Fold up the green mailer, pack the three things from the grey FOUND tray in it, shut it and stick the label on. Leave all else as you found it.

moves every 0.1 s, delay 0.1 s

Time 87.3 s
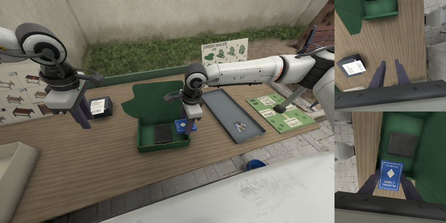C550 R514617321501600499483501598065e588537313 L426591308483598497516500401030e391505255

R444506498501502501500
R456515498501502501500
R471524499
R487533500
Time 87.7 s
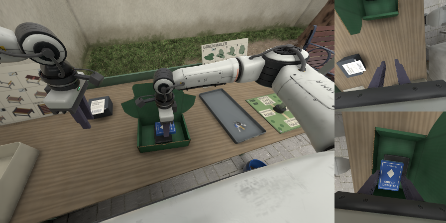C550 R495623320500600500485500599065e569542318 L426591308483598497516500401030e391505255

R496537501500500501500
R500531501
R501520500
R501509500
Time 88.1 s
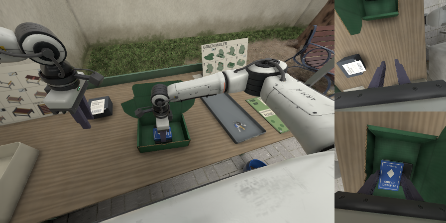C550 R494636320500600500485500599065e566549318 L426591308483598497516500401030e391505255

R501503500
hold
hold
R500499500500500500513
hold
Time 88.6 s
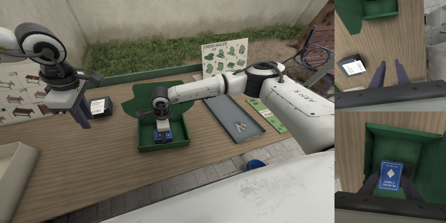C550 R494637320500600500485500599065e567549317 L426591308483598497516500401030e390505255

hold
R500500500
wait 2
R500499500
R500494500
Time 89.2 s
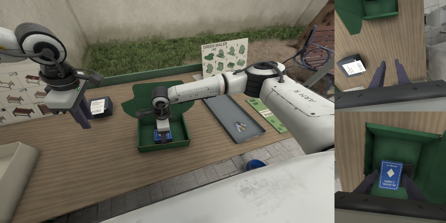C550 R494637321500600500485500599078e567549318 L426591308483598497516500401030e390505255

R500487500
R501475500
R504464500500501500497
R515463501500504500500e518477499
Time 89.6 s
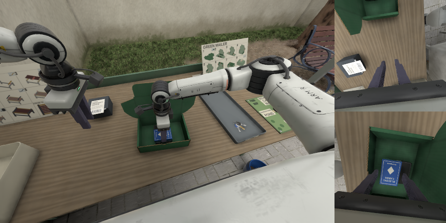C550 R495627321499600500486500599078e569544318 L426591308483598497516500401030e391505255

R528469501499508500500 Le500500500
R543480502499512500500
R555491502500515499494e552493485
R560495502500517499500e556493479
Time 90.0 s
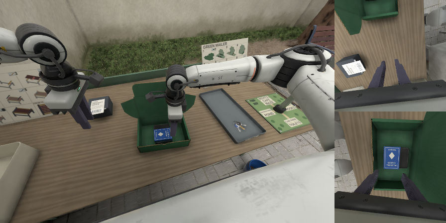C550 R512617321499600500503500600071e587538314 L426591308483598497516500401030e390505255

R561498502499517499500e554497474
R561500503499517499500e553499469
R561501505500517499500e549500465
R561503508500517499500e543501463
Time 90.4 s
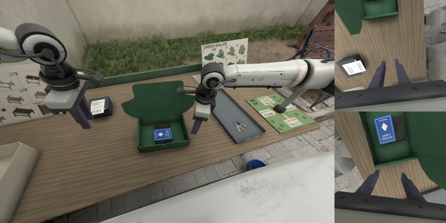C550 R539617323499600500528500596071e610538300 L426591308483598497516500401030e390505255

R560505511499516499500e536501464
R559507514499516499500e530501465
R558508516500517499500
R558510517500517499500
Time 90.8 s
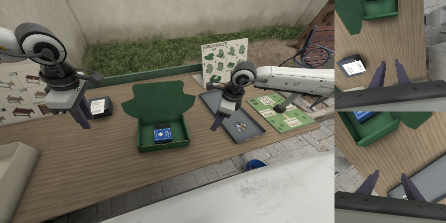C550 R565620329499600499552501586071e624538284 L426591308483598497516500401030e390505255

R558510518500516500500
R558511518500516500500
R556511517501516499500
R550510514501514499500
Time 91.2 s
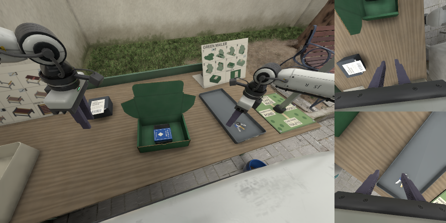C550 R590624336499600499571501570071e630539275 L426591308483598497516500401030e390505255

R541508512500512499500
R529506509500509499500
R517504506500505499500
R508502503
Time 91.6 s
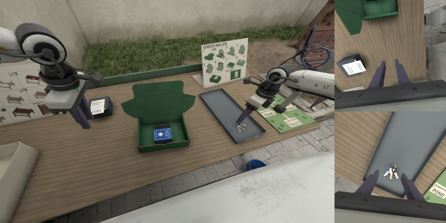C550 R604627340499600499580501560071e630540273 L426591308483598497516500401030e390505255

hold
hold
hold
R499505500
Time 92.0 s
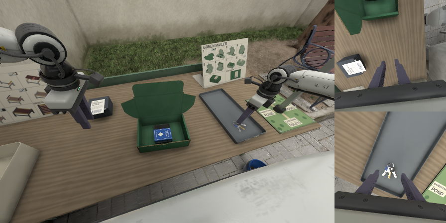C550 R604627341500600499580500560071e630540273 L426591308483598497516500401030e391505255

R499513500500500500496
R500523500
R500530500
R500529500
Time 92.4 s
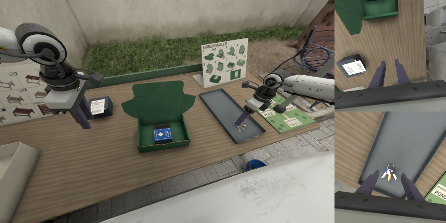C550 R604636341500600499580501560071e629541276 L426591308483598497516500401030e390505255

R500523501
R500513500
hold
hold
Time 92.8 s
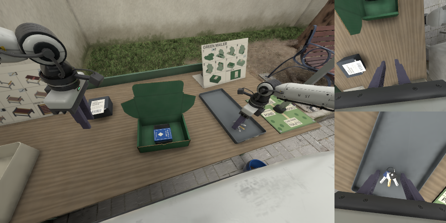C550 R604643341500600499580501560067e628543278 L426591308483598497516500401030e390505255

R500500500501500500495
hold
R500500500500500500495
hold
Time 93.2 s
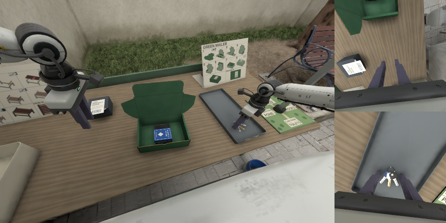C550 R604643341500600500580500560057e628543278 L426591308483598497516500401030e390505255

R500499500500500500495
hold
R500500500500500500495
hold
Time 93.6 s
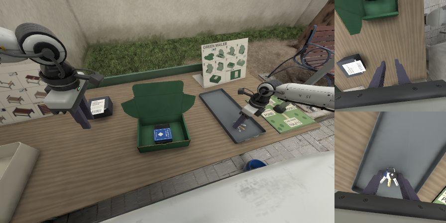C550 R604643341500600500580500560050e628542278 L426591308483598497516500401030e391505255

R500501500500500500495
hold
R500500500500500500495
hold
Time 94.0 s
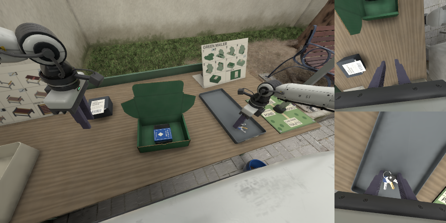C550 R604643341500600500580500560044e628543278 L426591308483598497516500401030e390505255

R500500500500500500495
hold
R500496500
R500491500
R498481499
R495472499500499500500
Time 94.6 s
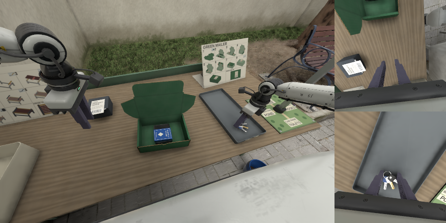C550 R604639341500600500580500560044e629542276 L426591308483598497516500401030e390505255

R483470495500495500500
R467475490499490500500
R453480487499487500500
R445483484499485500500
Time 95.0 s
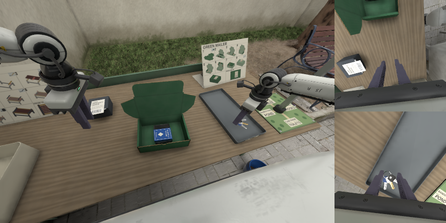C550 R591627337500600500572500570044e629540276 L426591308483598497516500401030e390505255

R442485483500484500500
R441486482500483500500
R441487482499483501500e485497526
R441488483499483501500
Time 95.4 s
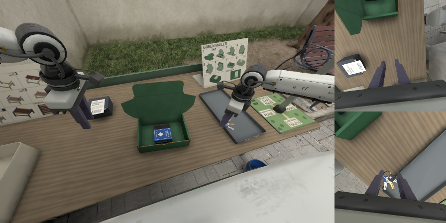C550 R565621329500600500552500585044e624540285 L426591308483598497516500401030e391505255

R441490485500483500500
R440492486500483500500
R439495490499483501500
R439497493499483501500
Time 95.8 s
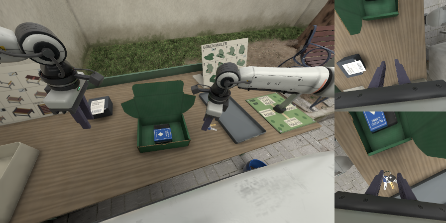C550 R539617323501600500528500596044e609540301 L426591308483598497516500401030e391505255

R438500495500484501500e451499534
R439502497500484501500
R440503498500484501500
R441504497500485501500
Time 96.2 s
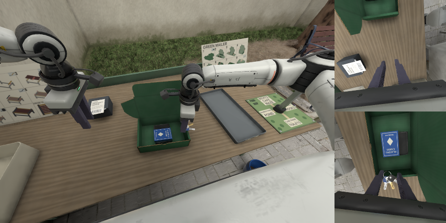C550 R512618321501600499504501600044e586541314 L426591308483598497516500401030e391505255

R445506497501487501500
R450510498501488501500
R466520499501492501500
R484530499500496501500
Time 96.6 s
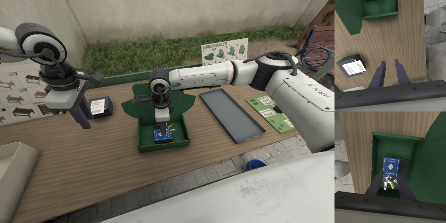C550 R492623320501600500486500599044e566545318 L426591308483598497516500401030e391505255

R496530500
R500522501
R501512501
R500505500
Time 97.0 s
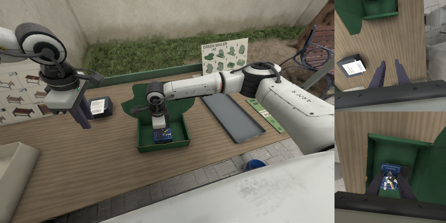C550 R490633320500600499485500599044e564550317 L426591308483598497516500401030e391505255

hold
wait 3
R501499500
hold
hold
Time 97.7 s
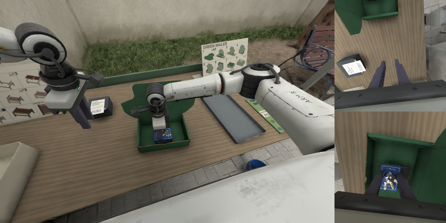C550 R491633320500600500485500599044e564550317 L426591308483598497516500401030e390505255

R501500500500500500513
hold
hold
hold
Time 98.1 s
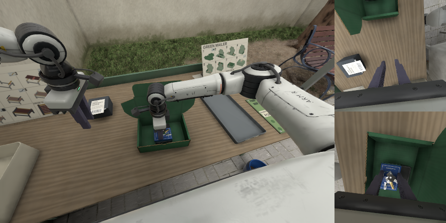C550 R491633320500600500485500599054e565550317 L426591308483598497516500401030e390505255

hold
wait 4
R500496499
R500491498
R501481496
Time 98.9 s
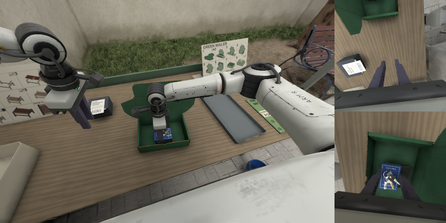C550 R491632320500600500485500599057e565549318 L426591308483598497516500401030e391505255

R502472494500500499495 L500499501
R508462494500499498500 L501496505500499500500
R516456495501497497487 L502492510500498500500
R525453499501496495500 L504488516500497500500
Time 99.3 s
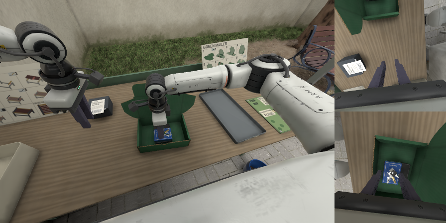C550 R493618318501600500484500599057e568541318 L426590310483598497517500401030e392504256

R531453502501495494485e518470497 L505484521500497500500e507498506
R534453506501495493500 L505481525500496500500e517495513
R533454509501495493495 L505479528500495500500
R529460513500495494500 L505478529500495500500
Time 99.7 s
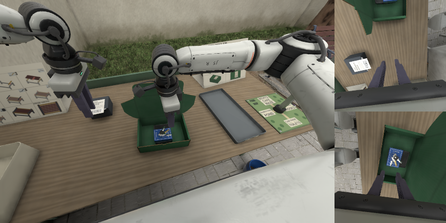C550 R507598319510599503477499597031e576529316 L428582319483598496523500403030e399503262

R524467516500495495500 L505479527500496500500
R517476513500497496500 L504484521500497501500
R510485509501498497500e502486497 L502490513501498501500
R505492505501499498500e499489498 L501495507501499500500
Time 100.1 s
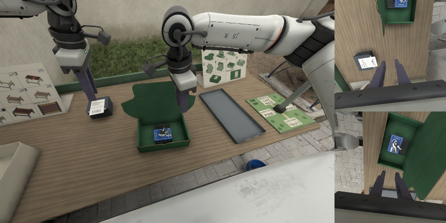C550 R516584325516599505471500596031e580523314 L430574330483598494529500404030e406503267

Re499495499
hold
hold
hold
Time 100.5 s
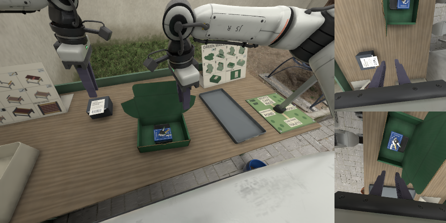C550 R517583326517598505471500596031e580522314 L430573331483598495529500404030e407502268

hold
B498500497
B489500486
B477501469
R502499498 L502498498 B467501456
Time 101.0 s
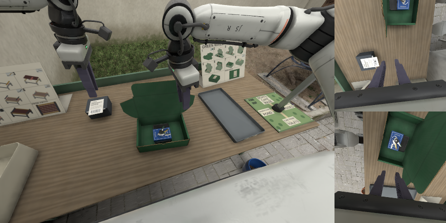C551 R517583325517598505471500596031e580521314 L430574331484599495529499404030e407502267

L503498498 B465501454
B472501464
B486501481
L497502502
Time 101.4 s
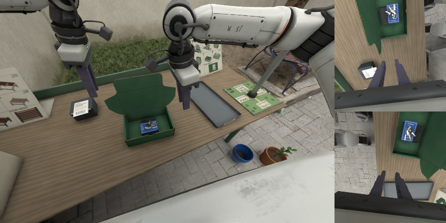C550 R517583326516599506471499596031e580522314 L430573331483598495529500404030e407503268

R498501502 L497502502
hold
hold
hold
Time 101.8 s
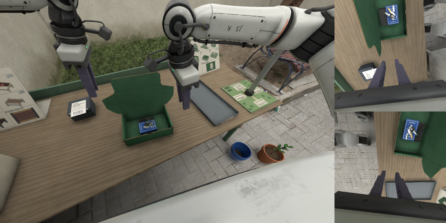C550 R517583326516598505471500596031e580522314 L430573331483598495529500404030e407502268

hold
R498500505 L500502502
R496501510 L500503503
R493502518 L500506507
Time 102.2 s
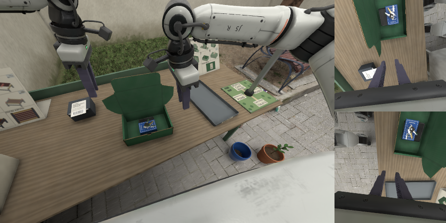C550 R516583327516598505471500596031e579522315 L430574331483598495529500404030e407503268

R489502526 L500508510
R487502532 L501510511
R486502534 L501510512
R486503534 L501511512
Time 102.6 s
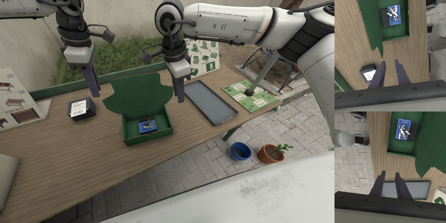C550 R511584339517598505471501596031e571523316 L431577335483598495529500404030e410506272

R486503534 L501510512
R486502534 L501511512
R486502535 L501510513
R486502535 L501511513
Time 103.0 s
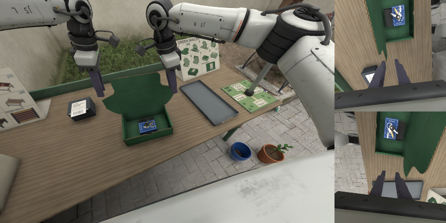C550 R504585355517598504471501596031e559524318 L431583341484598495529500404030e414510275

R486504533501500500496 L501511512500500500497
R491510524 L499516508
R497518514501499500493 L497522503
R502524508 L496526500501500500494
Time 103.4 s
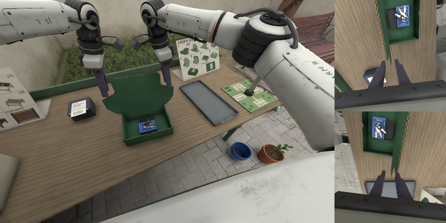C550 R501588365517598504471501596024e549527317 L431588345483598494529499404029e417515278

R503525504501500501476 L496525499501499500473
R502517501 L497516499
L499505500500500500500
hold
